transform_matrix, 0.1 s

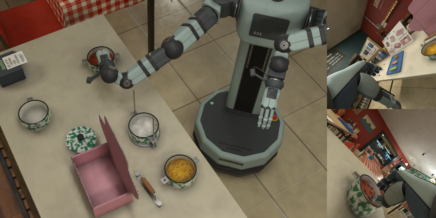R 346 -666 92, -42 -26 -87, -75 -45 49, 22, tips 13 22 105, 18 57 105, 4 57 105, -10 57 102. L 563 40 252, 37 0 -93, -93 1 -37, 81, tips 13 10 103, 18 -89 104, 3 -89 105, -11 -90 102. Base. Camera 1514 -81 1574, -55 -14 -82, -27 96 2
right matrix: 0.516 -0.746 -0.421 0.346 -0.857 -0.447 -0.257 -0.666 0.003 0.493 -0.870 0.092; gripper: 0.022; thumb: 0.013 0.022 0.105; index: 0.018 0.057 0.105; middle: 0.004 0.057 0.105; ring: -0.010 0.057 0.102
left matrix: -0.007 -0.929 0.371 0.563 -1.000 0.009 0.004 0.040 -0.007 -0.371 -0.929 0.252; gripper: 0.081; thumb: 0.013 0.010 0.103; index: 0.018 -0.089 0.104; middle: 0.003 -0.089 0.105; ring: -0.011 -0.090 0.102
base: 0.000 0.000 0.000

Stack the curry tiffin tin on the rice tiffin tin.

right matrix: 0.516 -0.746 -0.421 0.349 -0.857 -0.447 -0.257 -0.665 0.004 0.493 -0.870 0.079
